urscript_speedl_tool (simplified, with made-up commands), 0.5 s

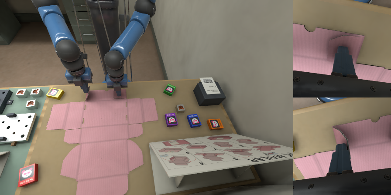R -252 555 410, 0 100 0, 99 0 12, 0. L -98 602 430, 0 100 0, 99 0 12, 0. Base. Camera 623, 7 83 56, 100 -8 0

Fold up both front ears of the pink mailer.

right: speedl(in_tool([0.000, 0.036, 0.089, 0.00, 0.00, 0.00]), a=5)
right: rq_move(252)
left: speedl(in_tool([0.000, 0.000, 0.000, 0.00, 0.00, 0.00]), a=5)
left: rq_move(251)
set_base([0.000, 0.000, 0.000])
